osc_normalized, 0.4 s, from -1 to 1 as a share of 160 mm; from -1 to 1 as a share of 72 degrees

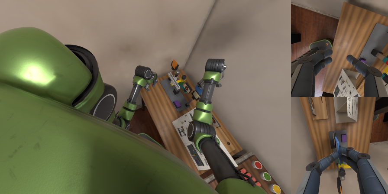R 640 -53 379, -7 4 -100, -86 50 9, 0, tips 0 -8 144, 12 6 146, -12 7 146. L 466 264 295, -3 0 -100, 94 -33 -3, 35, tips 0 27 145, 12 -26 146, -12 -26 147. Base. Camera 84 37 1029, 35 25 -90, 58 -81 0

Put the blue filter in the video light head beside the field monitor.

[0.004, -0.086, -0.088, 0.018, 0.042, -0.007, 1.00, 0.000, 0.000, 0.000, 0.000, 0.000, 0.000, 0.000, 0.000, 0.000, 0.000, 0.000, 0.000, 0.000, 0.000, 0.000, 0.44, 0.000, 0.000, 0.000, 0.000, 0.000, 0.000, 0.000, 0.000, 0.000, 0.000, 0.000, 0.000]
